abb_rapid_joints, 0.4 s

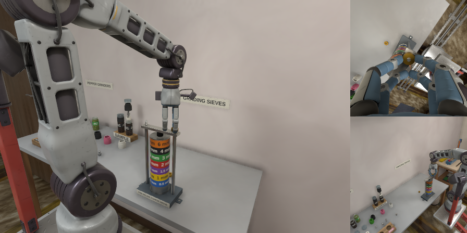R joints 11 -10 122 0 68 136, 596 -65 324, 0 0 -100, -84 -54 0, 21, tips 19 -18 146, 18 19 147, -18 7 143, -18 -8 143. Torso joints 430. Base. Camera 6 -414 599, 83 46 -32, 49 -87 3
MoveAbsJ [11.2,-9.6,122.4,-0.2,67.5,136.4], vmax, fine, tool0;
g_MoveTo 21.1;
Set_thumb [18.6,-17.8,146.1];
Set_index [18.4,19.3,146.8];
Set_middle [-18.4,6.6,142.9];
Set_ring [-18.4,-8.0,143.2];
Set_torso [429.7];
Set_base [0.0,0.0,0.0];

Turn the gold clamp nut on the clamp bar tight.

MoveAbsJ [10.6,-8.7,121.4,0.3,67.4,167.4], vmax, fine, tool0;
g_MoveTo 6.9;
Set_thumb [18.5,-13.8,145.1];
Set_index [17.4,9.2,143.8];
Set_middle [-18.4,10.4,143.7];
Set_ring [-18.4,-11.8,144.0];
Set_base [0.0,0.1,0.0];
